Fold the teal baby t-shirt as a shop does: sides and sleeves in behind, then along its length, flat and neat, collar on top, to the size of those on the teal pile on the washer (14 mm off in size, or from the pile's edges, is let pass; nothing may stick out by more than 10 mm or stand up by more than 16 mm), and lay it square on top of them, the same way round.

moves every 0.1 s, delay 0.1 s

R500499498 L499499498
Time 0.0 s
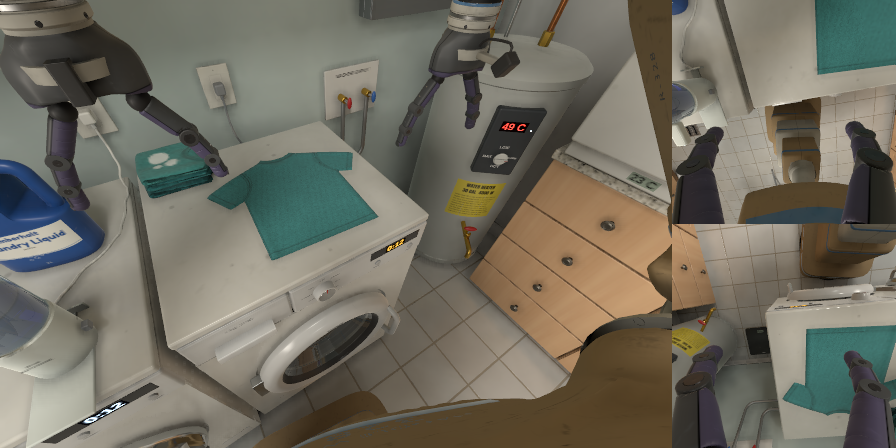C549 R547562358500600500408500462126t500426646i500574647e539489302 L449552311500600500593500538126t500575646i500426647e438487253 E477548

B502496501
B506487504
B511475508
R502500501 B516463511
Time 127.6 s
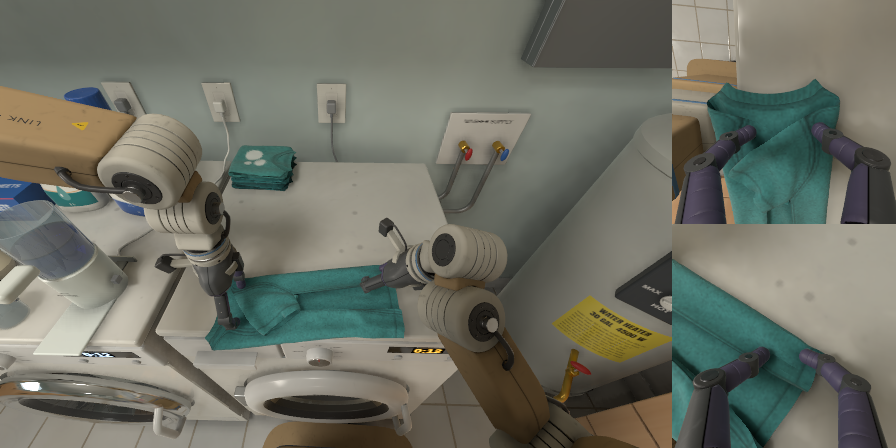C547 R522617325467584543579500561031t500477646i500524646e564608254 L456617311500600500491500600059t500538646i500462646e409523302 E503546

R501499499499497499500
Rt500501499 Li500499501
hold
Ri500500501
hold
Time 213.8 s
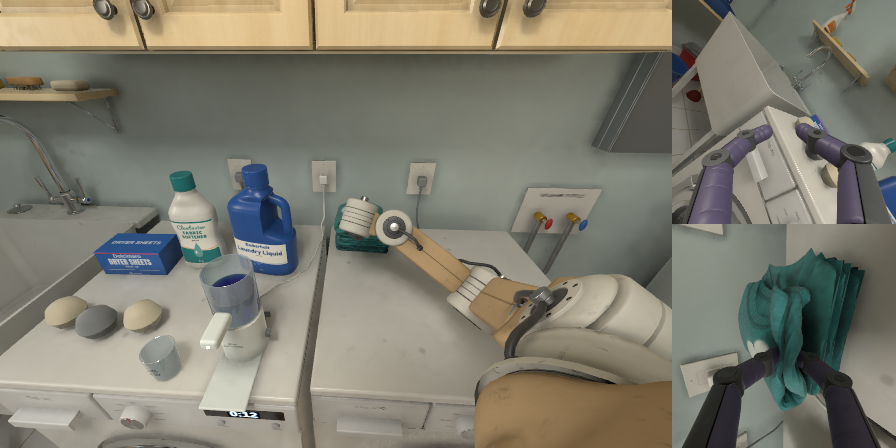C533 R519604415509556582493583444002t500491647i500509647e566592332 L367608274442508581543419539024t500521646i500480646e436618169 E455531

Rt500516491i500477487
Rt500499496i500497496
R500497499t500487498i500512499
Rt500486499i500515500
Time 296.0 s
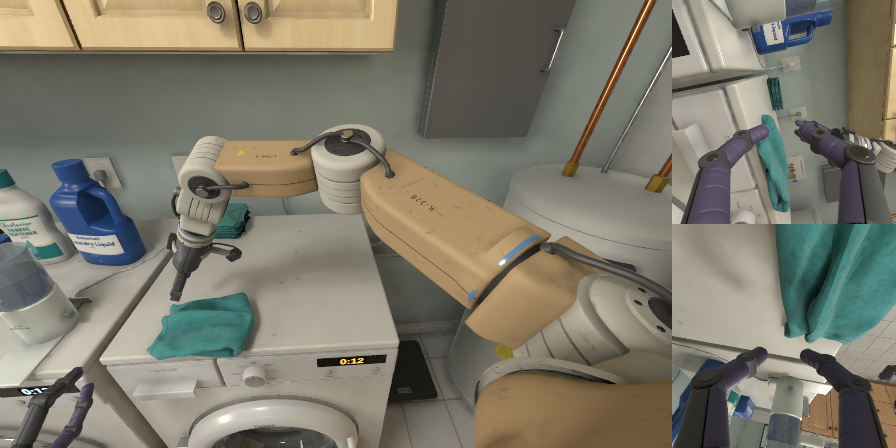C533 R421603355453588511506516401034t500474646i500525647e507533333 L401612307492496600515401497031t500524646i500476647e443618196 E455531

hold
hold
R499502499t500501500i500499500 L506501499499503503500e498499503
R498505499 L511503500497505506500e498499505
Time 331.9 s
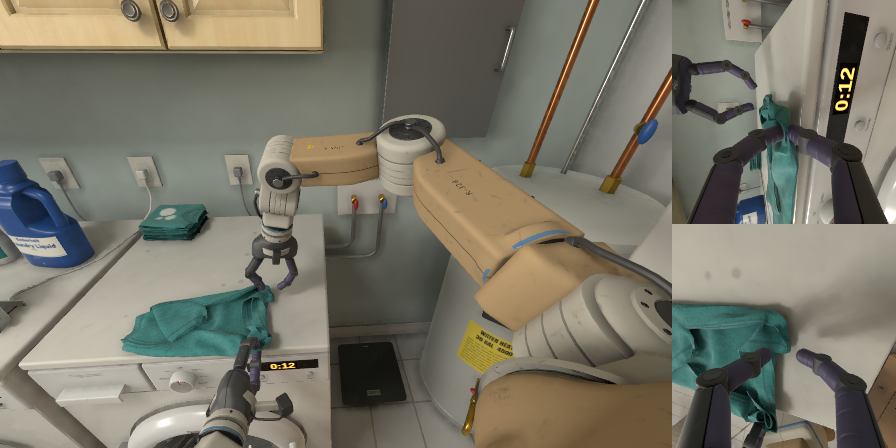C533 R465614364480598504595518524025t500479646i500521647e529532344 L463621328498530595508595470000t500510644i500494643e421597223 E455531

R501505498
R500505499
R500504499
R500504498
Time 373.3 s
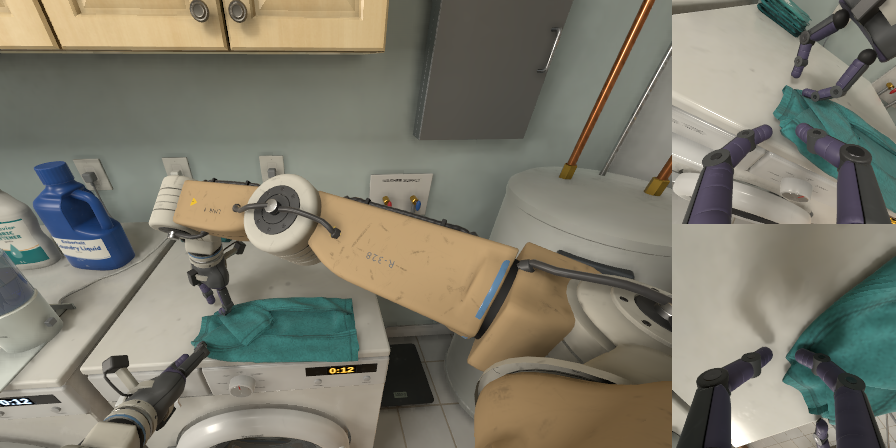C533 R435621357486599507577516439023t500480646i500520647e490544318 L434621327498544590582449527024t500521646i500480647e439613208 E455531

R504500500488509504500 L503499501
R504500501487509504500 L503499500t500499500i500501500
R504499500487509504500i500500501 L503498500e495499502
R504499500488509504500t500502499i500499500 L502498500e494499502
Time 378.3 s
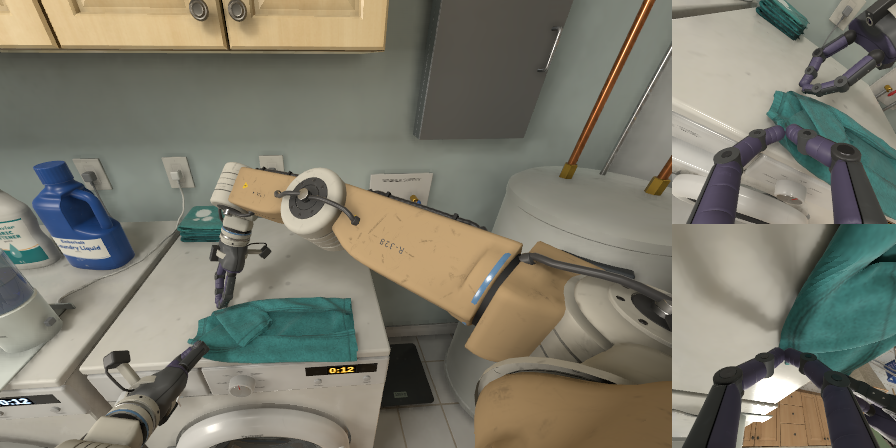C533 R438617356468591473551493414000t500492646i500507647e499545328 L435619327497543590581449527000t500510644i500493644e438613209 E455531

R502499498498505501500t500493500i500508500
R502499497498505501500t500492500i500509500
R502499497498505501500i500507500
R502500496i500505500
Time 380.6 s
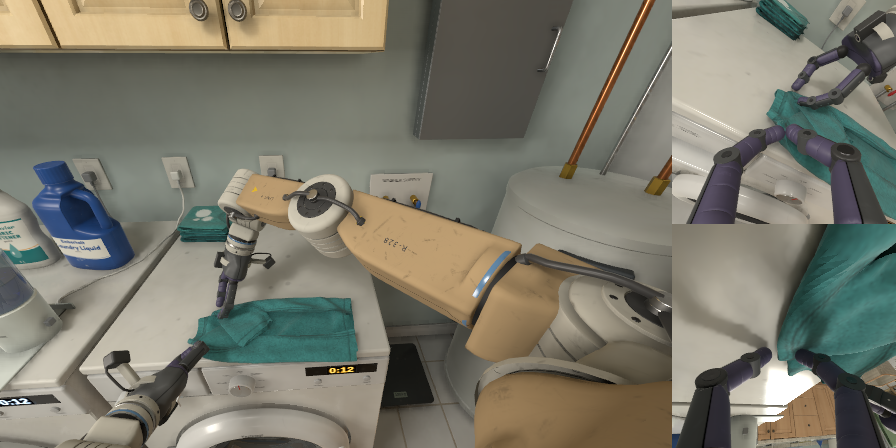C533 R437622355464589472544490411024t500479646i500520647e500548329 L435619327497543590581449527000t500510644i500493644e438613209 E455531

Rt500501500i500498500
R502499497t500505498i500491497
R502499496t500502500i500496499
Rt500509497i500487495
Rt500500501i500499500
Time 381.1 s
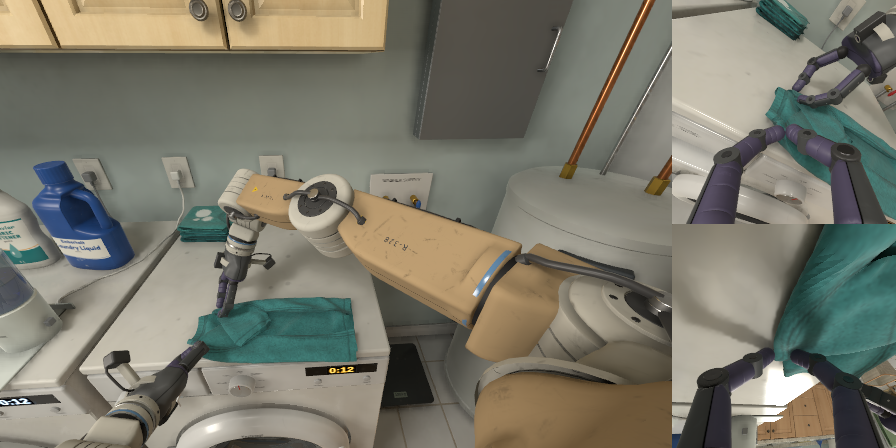C533 R437622355464589472544490411015t500482645i500514645e501548330 L435619327497543590581449527000t500510644i500493644e438613209 E455531

Rt500506498i500491497
Rt500510496i500486494
Rt500511495i500484493
Rt500508497i500489495
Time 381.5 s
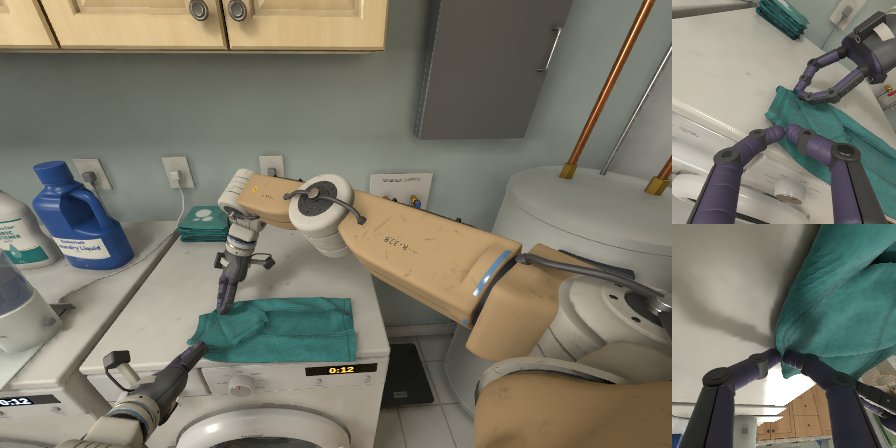C533 R438622355464589472544490411000t500489643i500505642e501548330 L435619327497543590581449527000t500510644i500493644e438613209 E455531

R502499497t500509497i500487495
Rt500513495i500483492
R503499496t500514494i500481490e499502499
Rt500515493i500480489e499502498
hold
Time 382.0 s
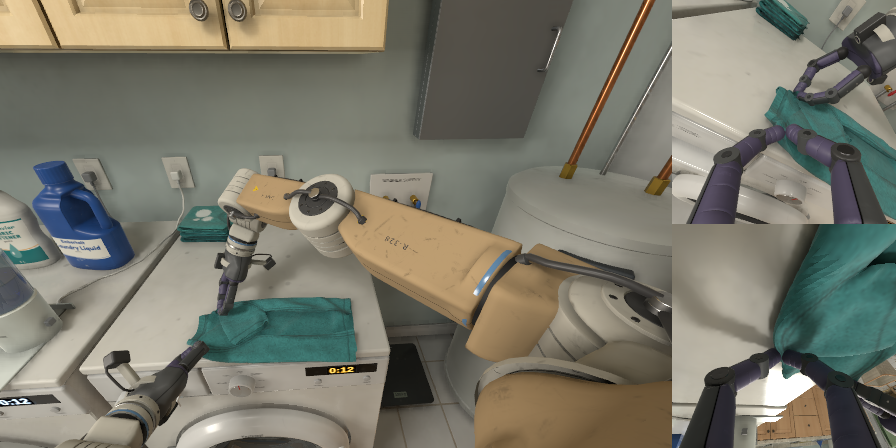C533 R438622355464589472544490411000t500489644i500505643e501549330 L435619327497543590581449527000t500510644i500493644e438613209 E455531

hold
hold
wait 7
R501497498501500501500 L501498498
R502495498503500502500 L501497498500501501500
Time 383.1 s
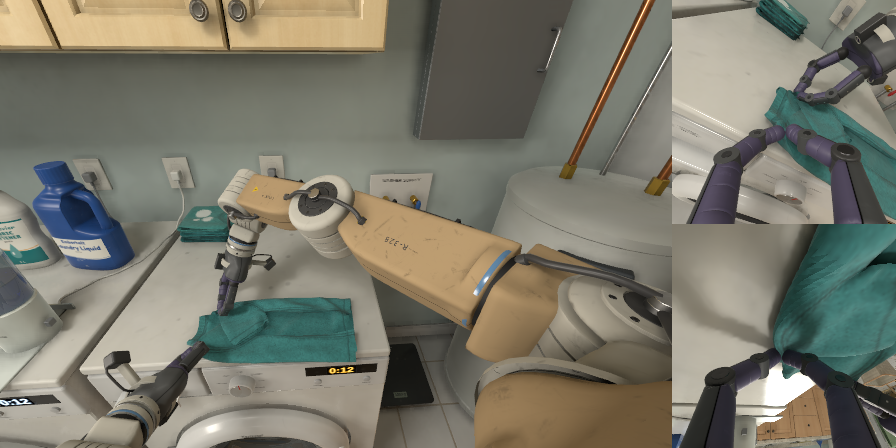C533 R438622355464589473544490411000t500489644i500505643e501549330 L435619327497543590581449527000t500510644i500493644e438613208 E455531

R503493498504499502500 L501497498
R504493498504498501500 L501496498500501501500
R504493498504497501500 L501496498501501501500
R503492497505497502500 L501496498501501502500
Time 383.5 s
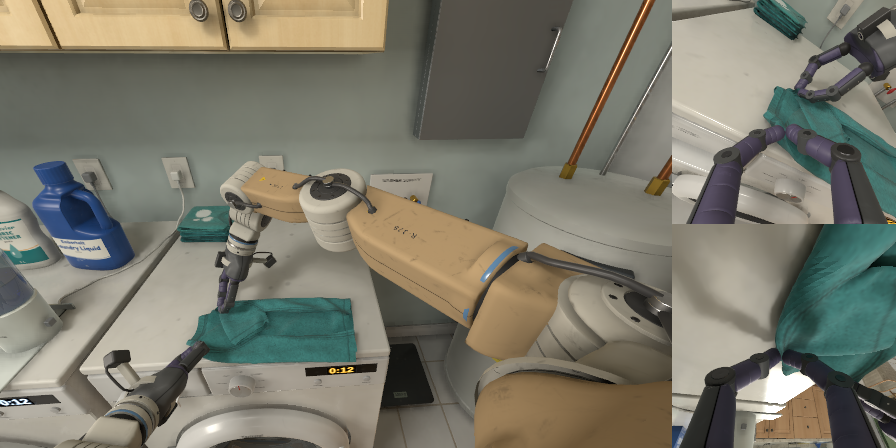C533 R438620355462590477546496411000t500489644i500505643e504547333 L435618327498543590583450526000t500510644i500493644e438613208 E455531

R504492498505497502500 L501496497
R504492499505497502500 L502496497500501502500
R503493499505497502500 L502496497
R503493499505497502500 L501496498501501501500
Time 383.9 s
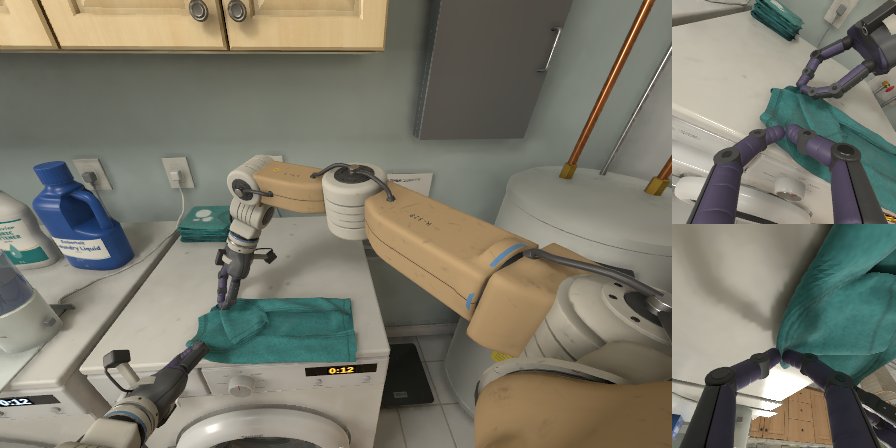C533 R439618356461590481549503413000t500490644i500505643e509546337 L436617326498543590584452525000t500510644i500493644e438613208 E455531

R503493500505497502500 L501496498501501501500
R503493500505497502500 L501496497501501502500
R503494500506497502500 L502495497501501502500
R503494501506497502500 L502496497501501501500
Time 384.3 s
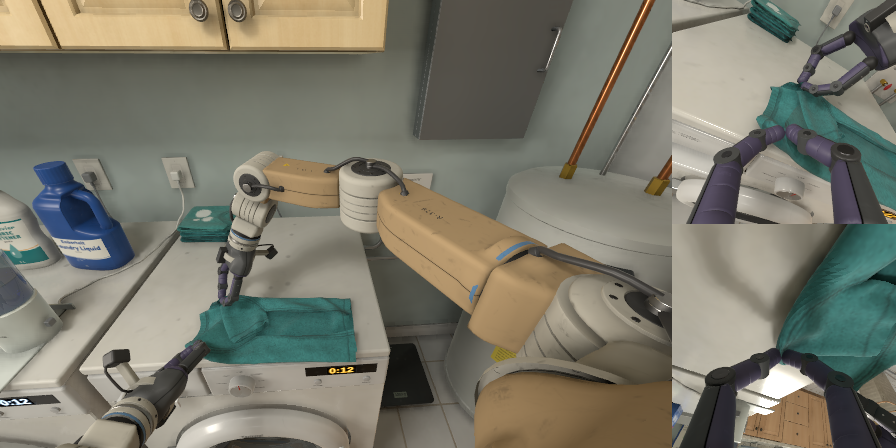C533 R440616357459590487553512416000t500490644i500505643e516545341 L436616325498541591586454523000t500510644i500493644e437613207 E455531

R503494501505497503500 L502496497501501501500
R503494502505497503500 L502496497501501502500
R503495502506497502500 L502496497501501502500
R502495502506497502500 L502496497501501502500
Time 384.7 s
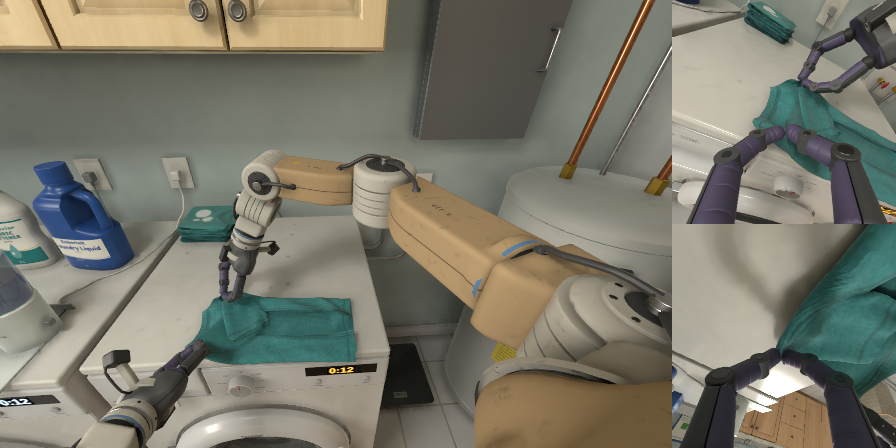C533 R441614359456590492556521420000t500490644i500505643e521545343 L437615325498540592587455521000t500510644i500493644e437613207 E455531

R502496502505497502500 L502496497501501501500
R502497500503498502500 L502497498501501501500
hold
L500499498
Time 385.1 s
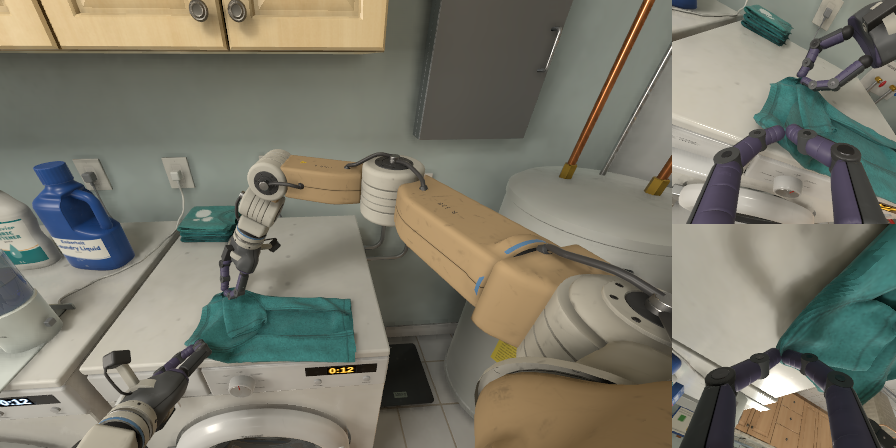C533 R441613360454589495558526423000t500489644i500505643e524545344 L438614324499539592588456520000t500510644i500493644e437613206 E455531

hold
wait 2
R500499499
R499499500
L499498499
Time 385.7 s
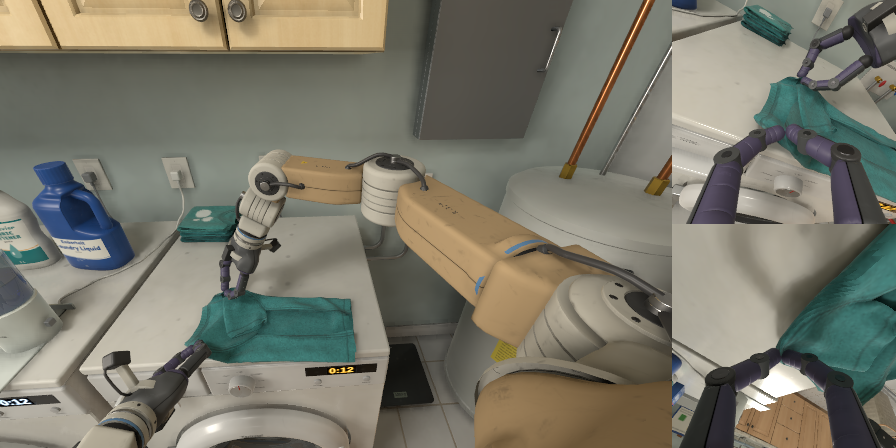C533 R441613360454589495558526423000t500489644i500505643e524545344 L437614324499539592588456520000t500510644i500493644e437613206 E455531

hold
R501498498
hold
hold
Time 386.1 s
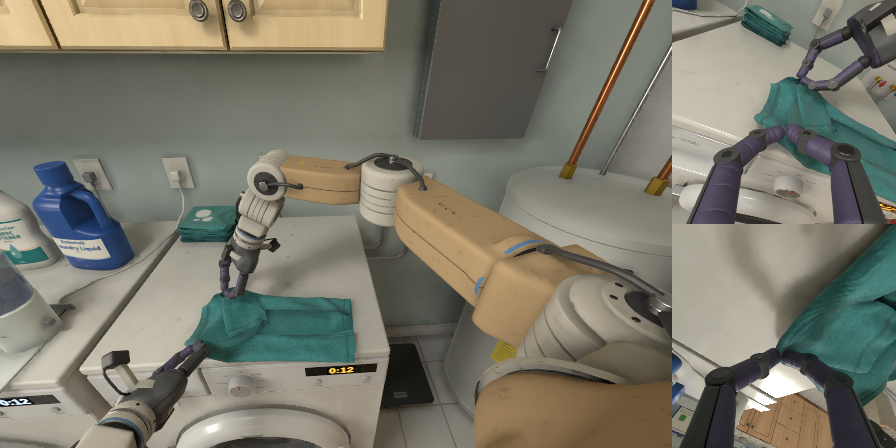C533 R441613360454589495558526423000t500489644i500505643e523545344 L437614324499539592588456520000t500510644i500493644e437613206 E455531

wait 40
R501497498501499500500 L501498498
R502493498504496500500 L503494498501502504500e493498502
R504488499507492500500 L505489498501504509500
R506486499508490501500 L505486498501504511500
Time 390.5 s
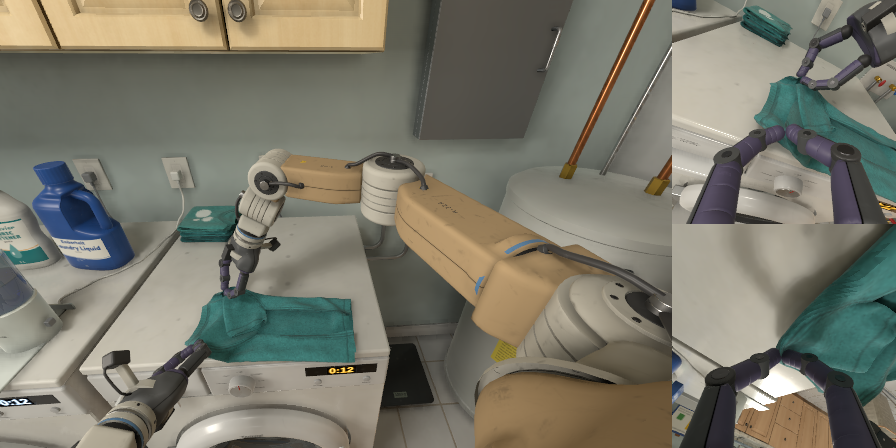C533 R441612360454589496560527425000t500489644i500505643e524544344 L438613324499539592589458519000t500510644i500493644e436613206 E455531

R506486499509490501500 L506486498501505511500
R507487499509490501500 L507486498501505511500
R506486499509489500500 L506487498502505511500
R507487499508489500500 L507487498502504511500
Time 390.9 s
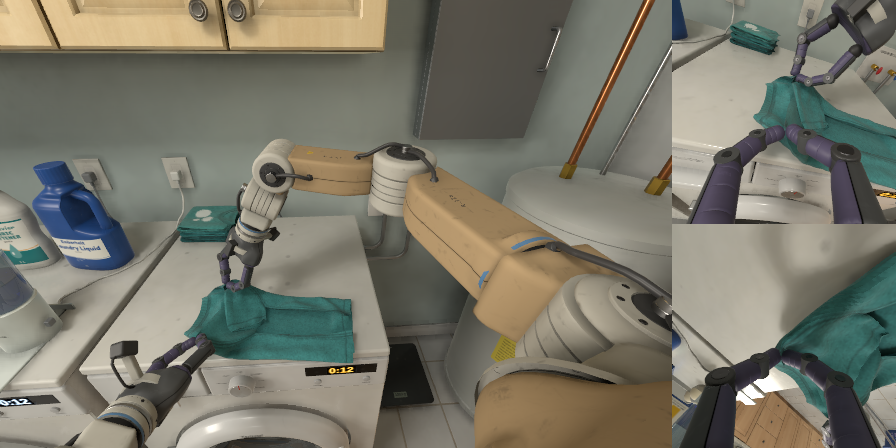C533 R444607360454589501570538440000t500490644i500505643e529540346 L440607324499537593596474511000t500510644i500493644e432612207 E455531

R507487498508489501500 L507487498501504511500
R508488499508490501500 L508488498501505511500
R508488499509490501500 L508488498501505511500
R507489499509490501500 L507489498501504511500
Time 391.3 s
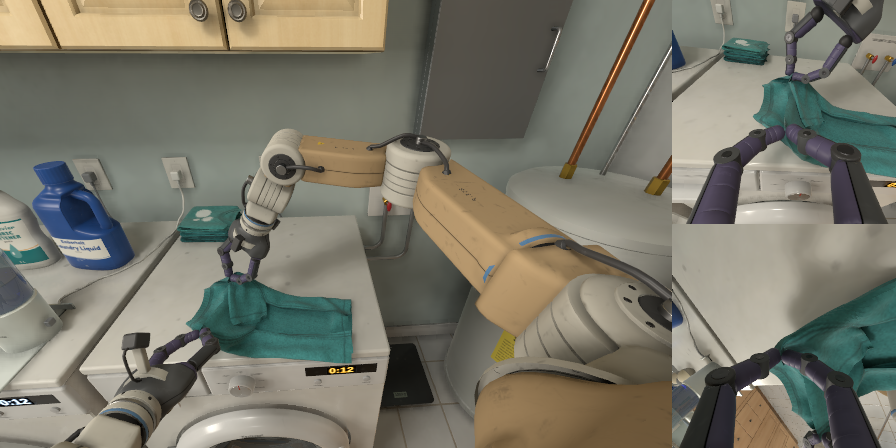C533 R446603360453588504577544454000t500490644i500505643e532538346 L443603324499535594599488505000t500510644i500493644e429611208 E455531

R508489498508489501500 L508489498502504511500
R509490498508490501500 L508489499502505511500e489493506
R509489499509490501500 L509490499501505511500
R509490499509490501500 L509490498501505511500
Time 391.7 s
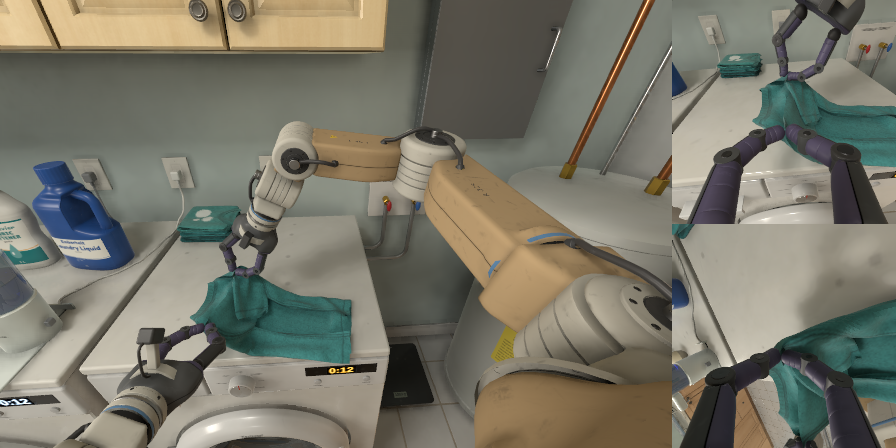C533 R450598361450586508582550474000t500489644i500505643e539535347 L447598324500533594600506498000t500510644i500493644e425608211 E455531

R509490498508490501500 L510490498501504511500
R510490498508489501500 L510490499501504511500
R510490499509489501500 L511490499501505511500
R511491499509490501500 L511491499502505511500
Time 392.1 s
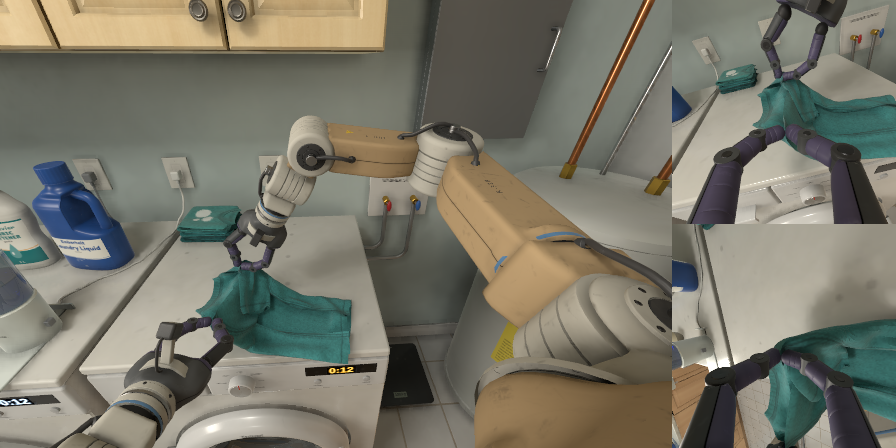C533 R453595361448585511584553491000t500489644i500505643e543534348 L450595324500532595598520493000t500510644i500494644e423606213 E455531

R511491498508490501500 L511491499502504511500
R511491498508490500500 L511492499501504511500
R510492498508490500500 L511492498501504510500
R507495498 L507495498501503507500i500521489
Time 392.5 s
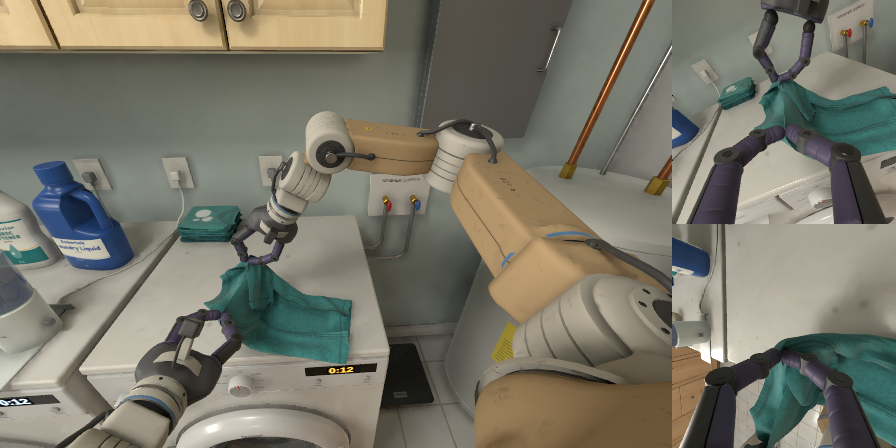C533 R458591361445582514583554512000t500489644i500505643e551533348 L455592324502530595592537486000t500510644i500494644e420602216 E455531

R503497498502498501500t500515493
hold
hold
hold
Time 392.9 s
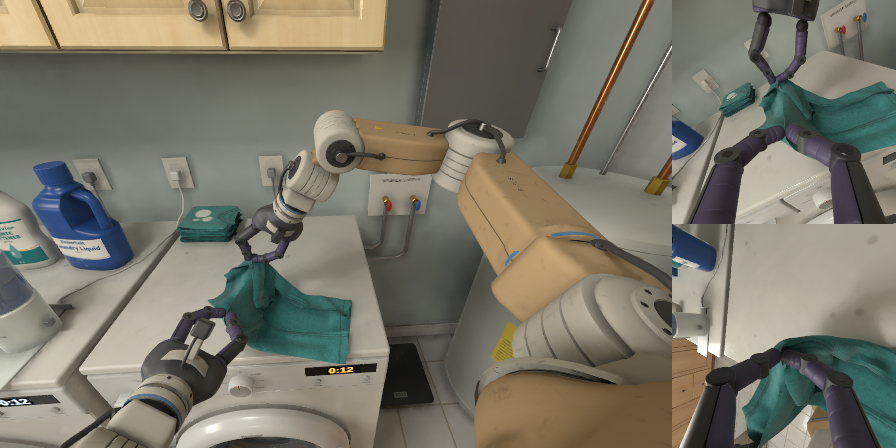C533 R459591361444581514582554517000t500489644i500505643e552533348 L456591324502529596590541485000t500510645i500494644e419602217 E455531

hold
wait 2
B496495500
B488487500
B478477500
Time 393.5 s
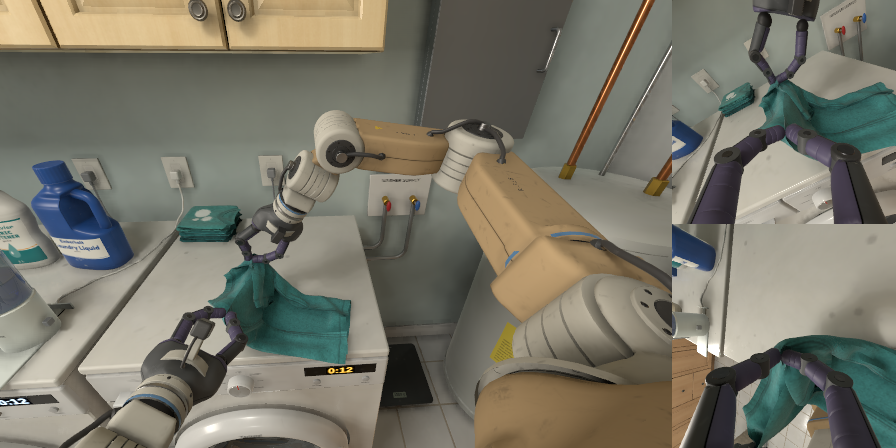C533 R460591360444582514583554517000t500490644i500505643e554533348 L457591324502529596590541485000t500510645i500494644e421602217 E455531

B471469500
L504498499 B467465500
B465463500
B468466500
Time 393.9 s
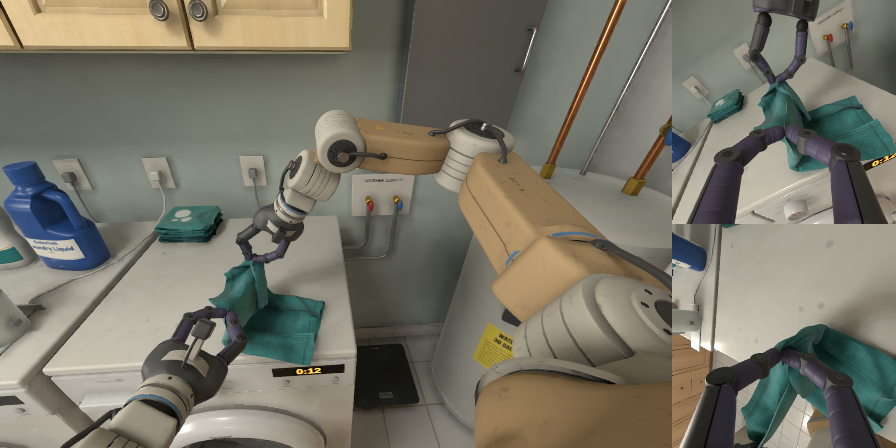C533 R460591361443581514582554517000t500490644i500505643e553533348 L456591324502529596590541485000t500510645i500494644e419602217 E455531

R498499499 B474473500
B482481500
B491491500
hold
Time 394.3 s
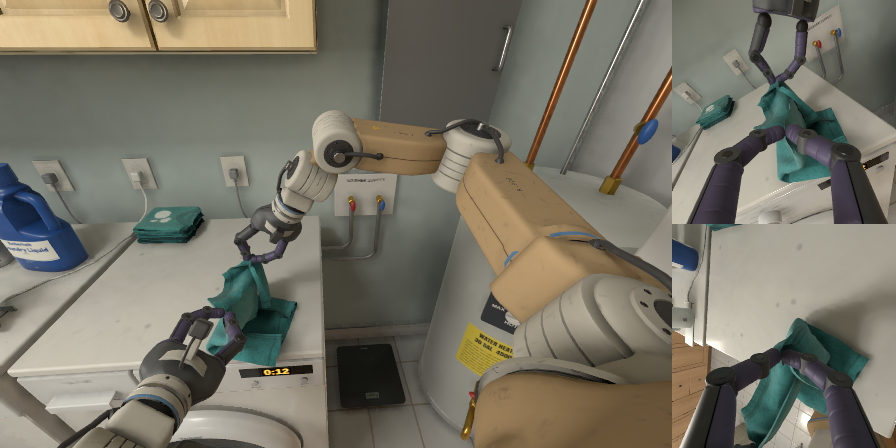C533 R458591361443581514582554517000t500490644i500505643e550533348 L455591324502529596590541485000t500510645i500494644e417602216 E455531

hold
hold
hold
hold
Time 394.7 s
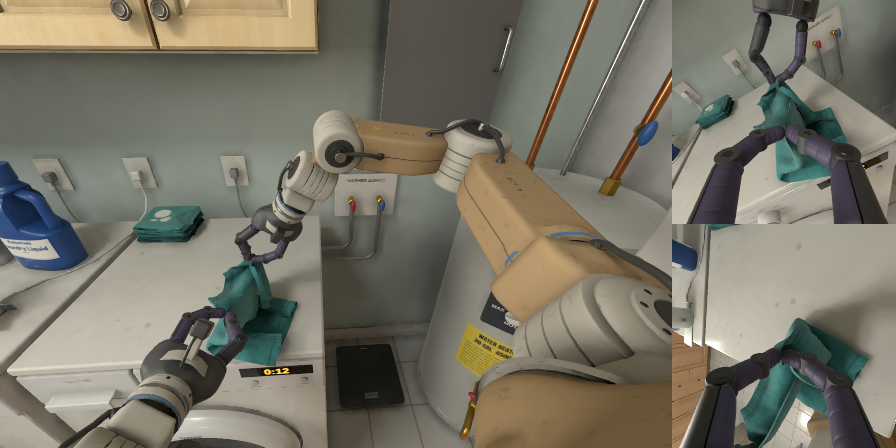C533 R459591361444581514582554517000t500490644i500505643e552534348 L456591324502530596590541485000t500510645i500494644e420602217 E455531

hold
hold
hold
hold
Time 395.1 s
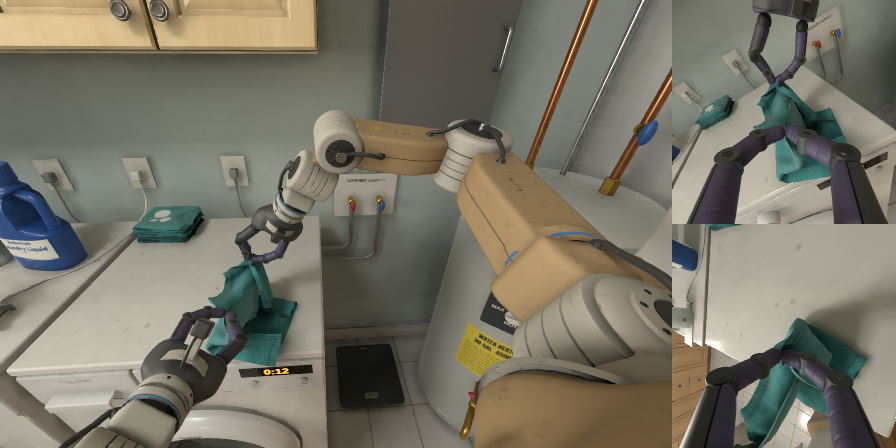C533 R459591361444581514582554517000t500490644i500505643e552533348 L456591324502529596590541485000t500510645i500494644e420602217 E455531

hold
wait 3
R493497499500501500500 L490497499500499498500
R486496500499502501500 L479496501500498496500
R482496500 L474496501499498494500
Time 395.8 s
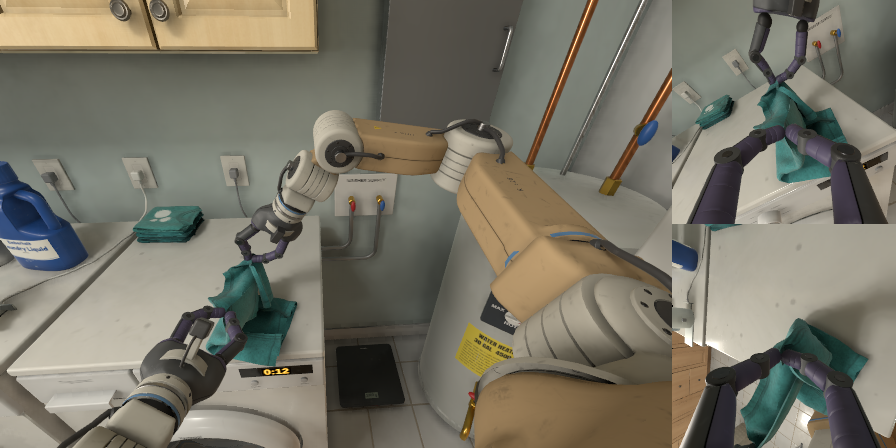C533 R457591361444581514582554516000t500490644i500505643e549533348 L453590324502529596591539486000t500510645i500494644e419603215 E455531

R482496500499502501500 L475497501499498494500
R482497500499502502500 L476497500499498495500
R482497500499502502500 L477498500499498495500
R482498500499502501500 L477498500500498494500e496498499
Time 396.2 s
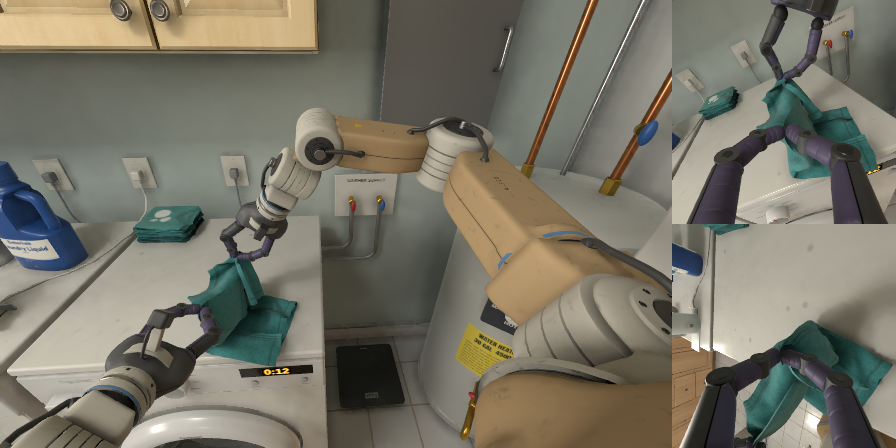C533 R450590362442580514582556513000t500490644i500505643e543533348 L443590325501531595594532488000t500510645i500494644e420604214 E455531

R483498500499502501500 L479498500500498494500
R483498500499502501500 L479499500499497493500
R483498500499502502500 L480500501499497492500
R483499500498503502500 L481501501499497492500
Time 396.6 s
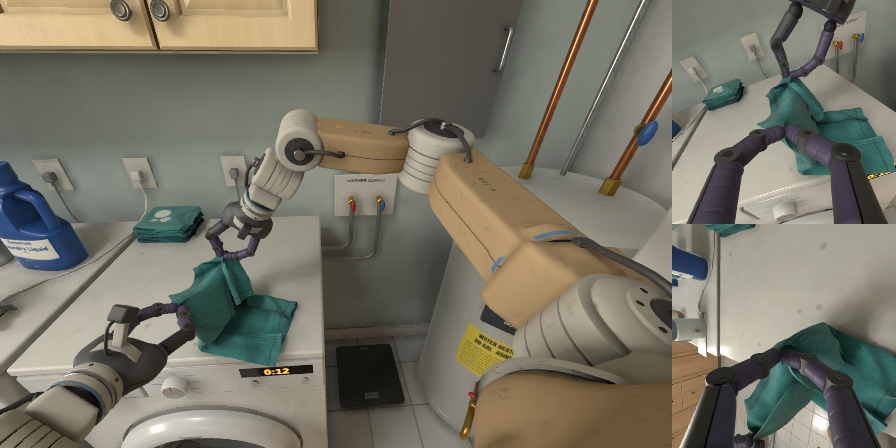C533 R443590363442580514581557510000t500490644i500505643e538533347 L435590326501531595597524491000t500510645i500494644e419603213 E455531

R483500500498504502500 L481502500499497491500
R483501500497504502500 L482503499499497491500
R483502499497504503500 L483504499499496492500
R483503499498504503500 L484504500499496492500
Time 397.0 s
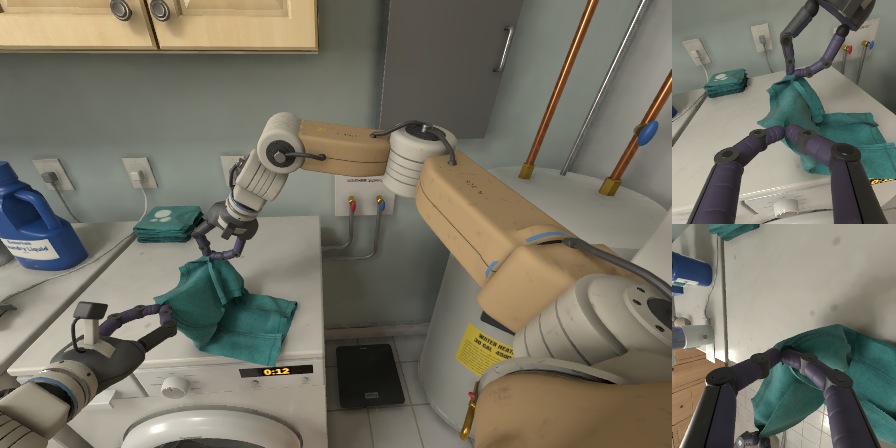C533 R436590363441579514580559504000t500490644i500505643e532534346 L427591327501533594599511495000t500510645i500494644e419603213 E455531

R483504499498504503500 L485505500499497492500
R483505500498504502500 L484505500499497492500
R483504500497504502500 L485505499499496491500
R485505499497504503500 L487505499499496491500
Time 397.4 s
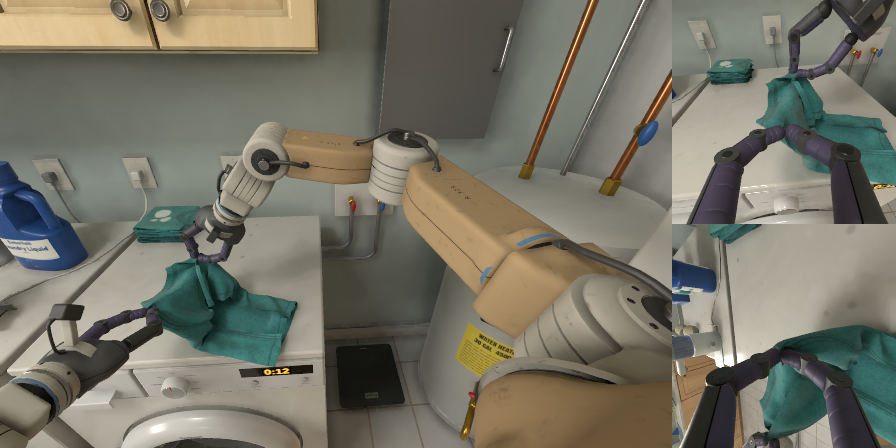C533 R428593364439578514578563496000t500490644i500505643e524537343 L420594327501535594600498500000t500510645i500494644e419603213 E455531

R486506499498504503500 L488506499499497492500
R486506499498504503500 L489506500499497492500
R485507499497505503500 L489507500499497492500
R486508499497505503500 L489508499499496492500
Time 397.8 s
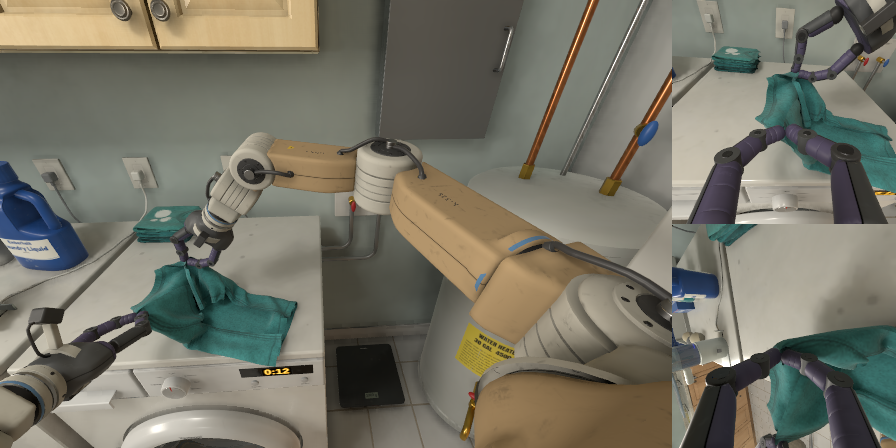C533 R421596364436576514575565489000t500490644i500505643e519540342 L415598328501536593599486505000t500510645i500494644e420603214 E455531

R487510500497505503500 L490508499500496492500
R488511499497504503500 L490508500500497492500e497499500
R488511499497504503500 L490509500499497491500
R488512499497505503500 L490510499499497491500
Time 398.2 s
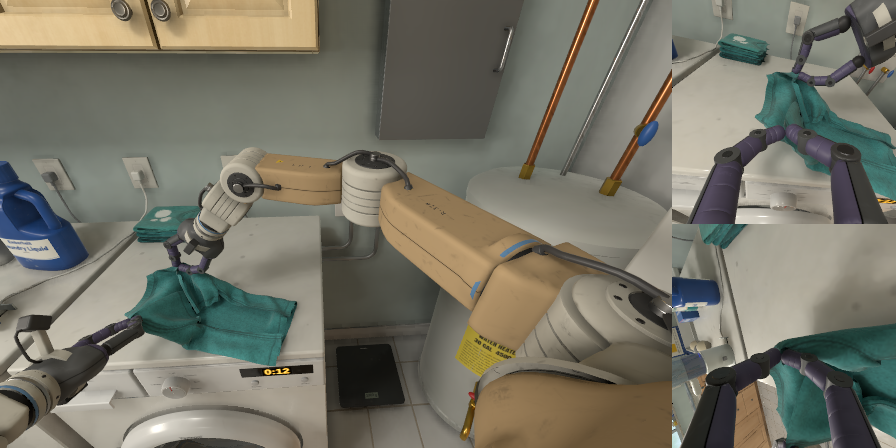C533 R416600365435574515572567481000t500490644i500505643e516543340 L411601328500537593597476509000t500510645i500494644e420604213 E455531

R489512499497505503500 L491511499499496491500
R490512499497505503500 L491511500499497492500
R490512499497504503500 L490512500499497492500
R490513499497504502500 L490513499499497492500
